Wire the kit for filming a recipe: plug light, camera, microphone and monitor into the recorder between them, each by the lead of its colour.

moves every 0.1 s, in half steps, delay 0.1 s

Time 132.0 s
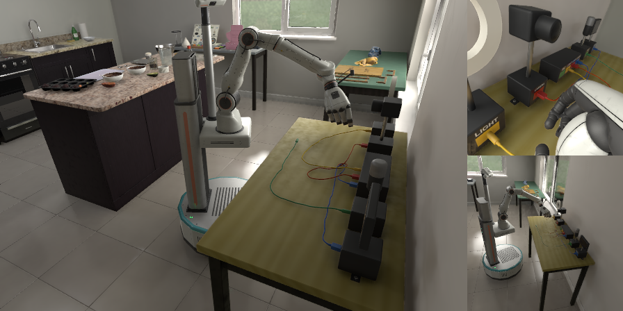C529 R636652588541591495488501401015t524541655i524593656m509562605r486557593l469555584e520557653

R439494489501464498500m500500501
R439496489502464501500
R442498488501464503500
R451498490500470500500
R461500493500476500500
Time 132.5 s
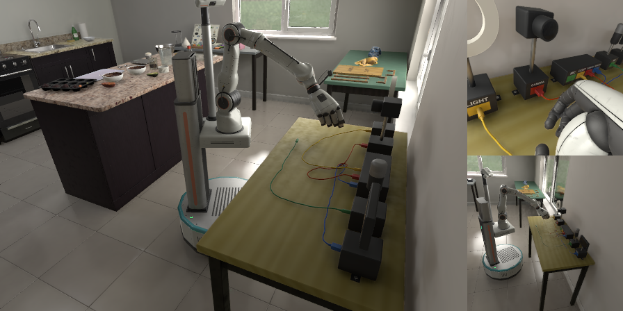C529 R620651586541591510522501402015t524541655i524593656m509562605r486557594l469555585e500551656

R468500494500480500500
R469500495500480500500
R471500495502480501500
R472500494502482501500
R474500494500482500500
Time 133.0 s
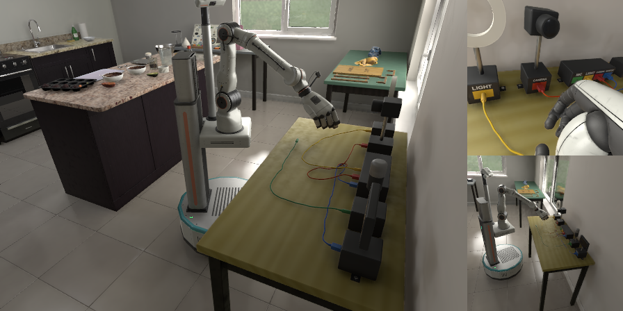C529 R611651584539591518541501409015t524541655i524593656m509562605r486557594l469555585e494551658

R473502496500482500500
R471502495500480500500
R468502494500478500500
R466502493500478500500
R460504490500474500500
